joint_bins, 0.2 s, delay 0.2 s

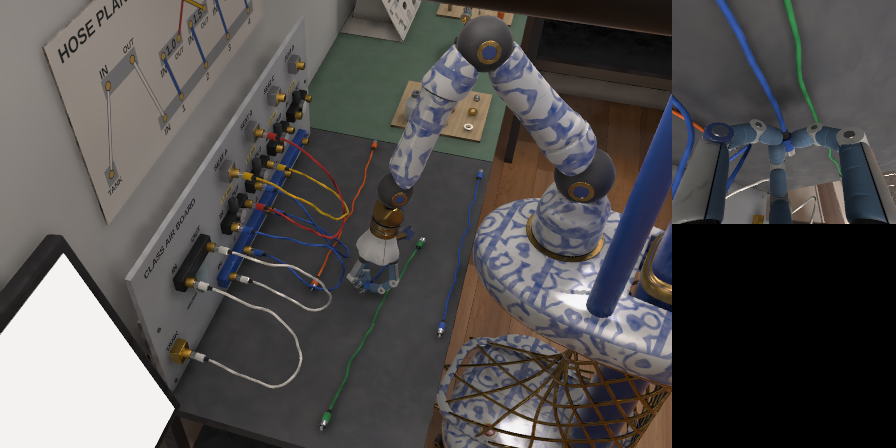R joints -11 37 24 126 -11 8 -91, 388 264 839, 7 28 -96, -66 73 17, 7, tips 0 -10 130, 8 12 131, -10 -3 129. Torso joints 551. Base. Camera -54 1099 2029, 36 -59 -72, -86 -52 -1

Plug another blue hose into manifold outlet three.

133 117 135 135 130 132 129 0 128 128 128 128 128 128 128 128 128 128 128 128 128
